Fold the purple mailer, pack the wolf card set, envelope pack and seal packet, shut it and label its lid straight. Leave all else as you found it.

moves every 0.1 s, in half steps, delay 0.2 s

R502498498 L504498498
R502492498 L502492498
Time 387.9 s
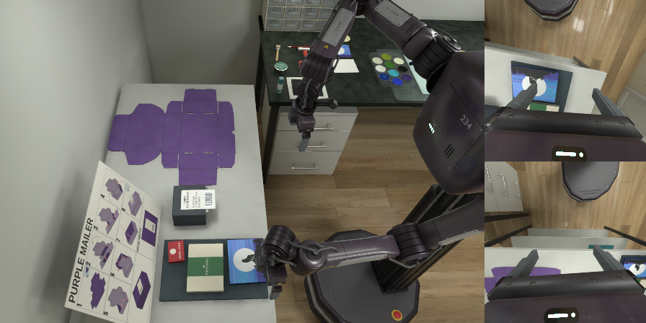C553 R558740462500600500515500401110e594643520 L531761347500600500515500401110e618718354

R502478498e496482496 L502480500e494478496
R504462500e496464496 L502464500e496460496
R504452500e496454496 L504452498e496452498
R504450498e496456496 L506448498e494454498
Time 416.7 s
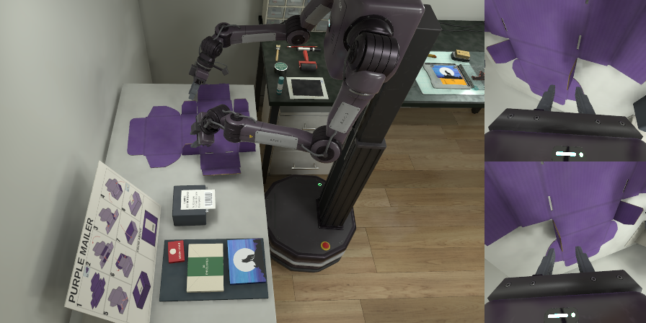C553 R459767536462585464511466407040e563708572 L466767478455585526511534407040e574714433

R504496501
hold
hold
hold
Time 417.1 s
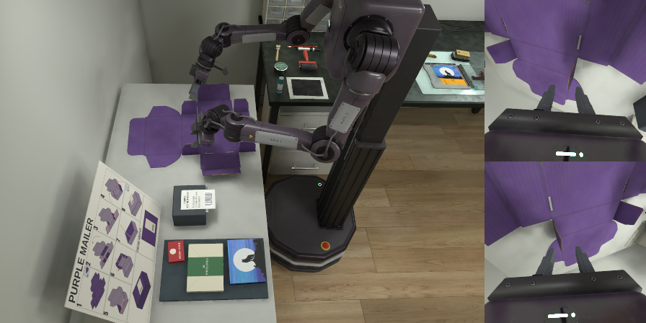C553 R459767536461585464511466407040e564708572 L466767478455585526511534407040e574714433

R521498486509474504538 L528498503495500503488
R539498474517448508500 L553498505489498505500
R546498472519440510500 L566498506487498505500
R548500471519440510500 L564496507487500505500
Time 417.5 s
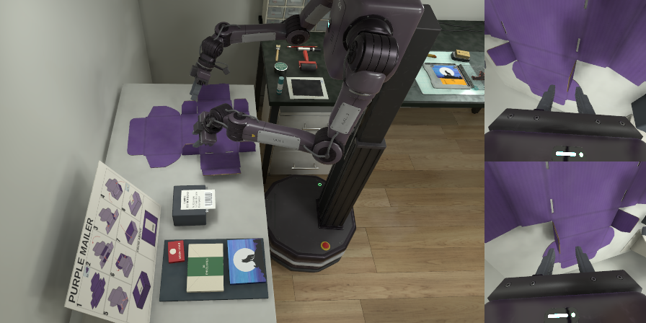C553 R462767534465586463524470408040e563708573 L469767478454585523511532406040e576714431

R546500472519440510500 L562498507487500505500
R544502470519438510500 L562500507487498505500
R542506471518438508500 L562500507487498505500
R544512470518440506500 L562498507487500505500
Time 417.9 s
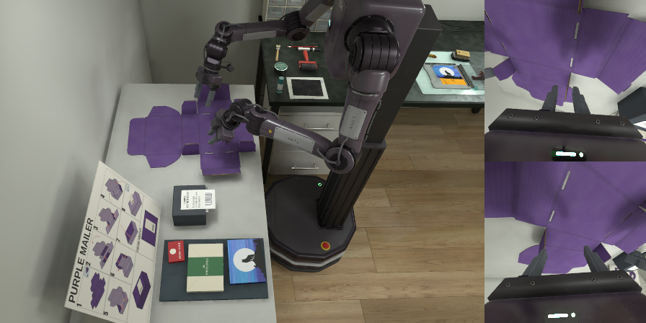C553 R472767528475589462565487425078e562706577 L483766480450585514510522403028e584713422

R544520470517440504500 L562496507487500505500
R542528469515438502500 L562498507487498505500e460474456
R539534467515438502500 L562498507487498505500
R539544467516440500500 L562498507487498505500
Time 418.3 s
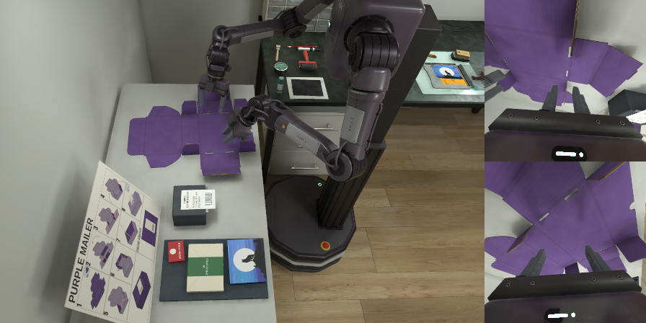C553 R481771522488593466593498463078e558704577 L497766482446584506510513401028e584708410

R534564471514448499500 L564500509487498505500
R526576479510458499500 L562506509487498505500
R516560490506476500500 L556518509489500507500
R506536499 L550532508492500508500
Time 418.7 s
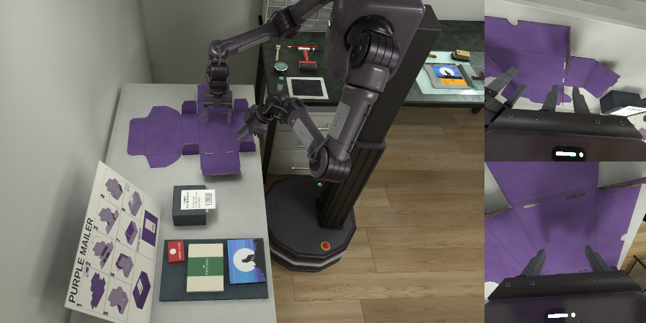C553 R488783515502597474600499504078e552701572 L510766483443582497511504401028e570703405

R504524501 L540542511496498509500
R505524503 L530544511499500511472
R507526502 L518530506
hold
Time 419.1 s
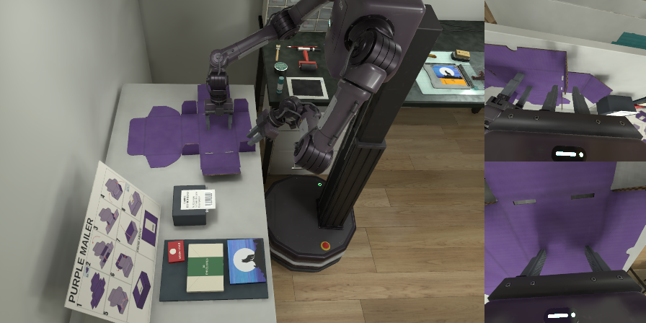C553 R489790514502597476599500511077e550700568 L519774485437578493511500401028e559703413

R507526502 L496502501
hold
hold
hold
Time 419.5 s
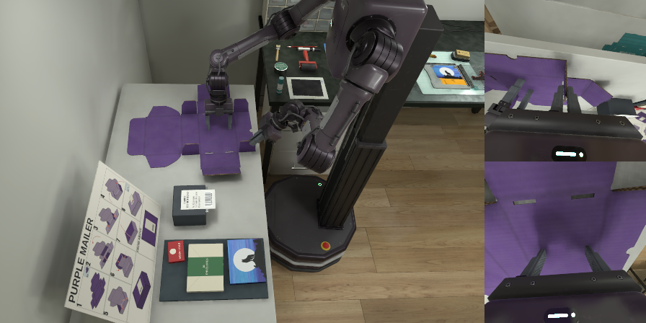C553 R489790514503597476599500511077e549700567 L521776485436577493511500401003e561704415

L491494498500500498500
L481488497499500494500
L466482494499498490500
R507526502500500500500 L453480495501500487500
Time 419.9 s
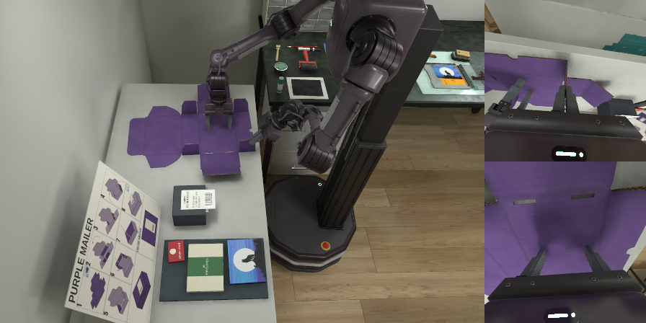C553 R489790514503597476599500511077e549700567 L520776486438578493511500401002e561704415

L443484494502500485500
L434490494504498483500
L428500493503498481500e566530525
L430512491503498479500e557536554
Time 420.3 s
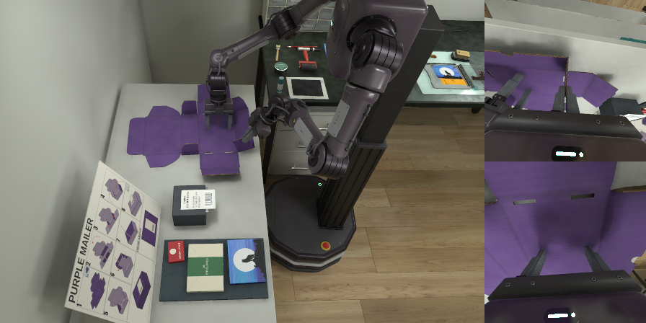C553 R489790514502597476599500511077e549700567 L512772485449586494511499401003e568704409

L436524491505498478500e542536576
L444532491502498477500
L455536493501498479500
L466536494502498483500
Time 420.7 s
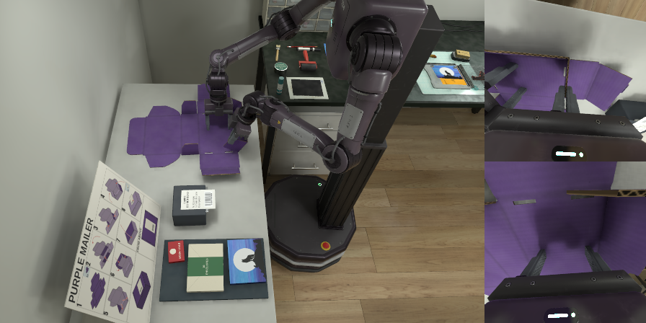C553 R489790514502597476599500511077e549700567 L499775483466594496511500401003e582712421

L476532496501500489500
L483530496500500494526
hold
hold
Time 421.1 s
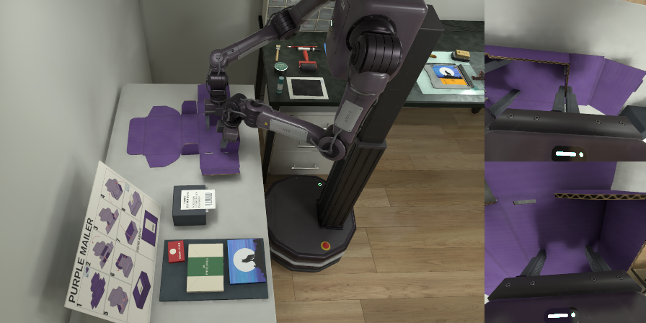C553 R489790514502597476599500511077e549700567 L493780482479598498511501401003e581715436

hold
hold
hold
L496490501
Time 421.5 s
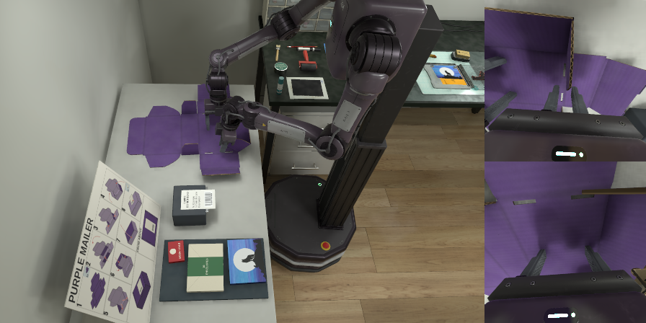C553 R489790514502597476599500511077e549700567 L493782482480598498511500401028e580715437

L490446501499500513500
L475404498497500521500
L441416494
L402448490
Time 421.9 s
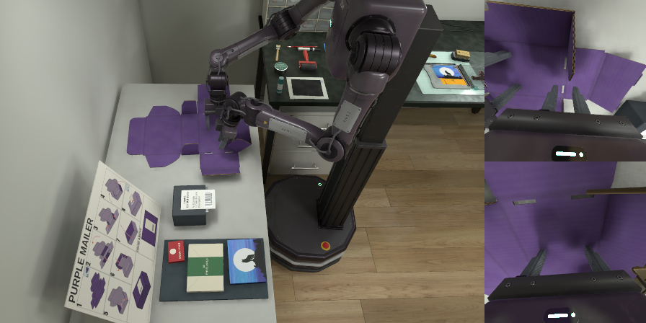C553 R489790514502597476599500511077e549700567 L491774482473596497511500401028e580715434

L383478486500498492500
L385500486502500483500
L418538492503500479500
L451572496502500477500
